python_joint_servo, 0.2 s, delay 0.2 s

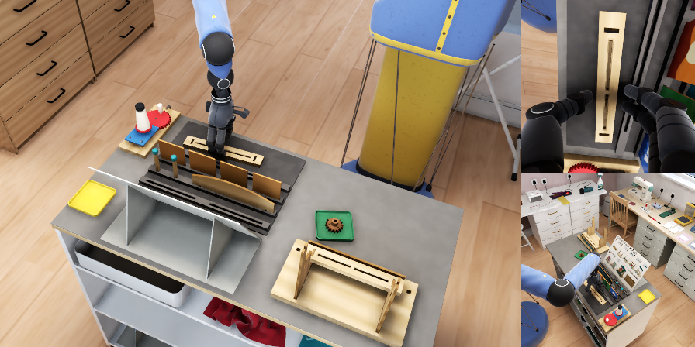R joints 100 62 -121 107 -67 -2 126, 668 -472 909, 0 0 -100, 99 13 0, 51, tips 0 -37 176, 15 36 178, -15 36 179. Torso joints 803. Base. Camera 1704 128 2095, -61 -27 -74, -44 90 3
arm.servo_j([1.741, 1.084, -2.115, 1.869, -1.170, -0.039, 2.201])
arm.gripper.move(0.051)
arm.move_thumb(0.000, -0.037, 0.176)
arm.move_index(0.015, 0.036, 0.178)
arm.move_middle(-0.015, 0.036, 0.179)
torso.move(0.803)
base.move(0.000, 0.000, 0.000)

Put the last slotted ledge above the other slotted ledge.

arm.servo_j([1.734, 1.088, -2.116, 1.867, -1.163, -0.047, 2.196])
arm.move_thumb(0.000, -0.038, 0.177)
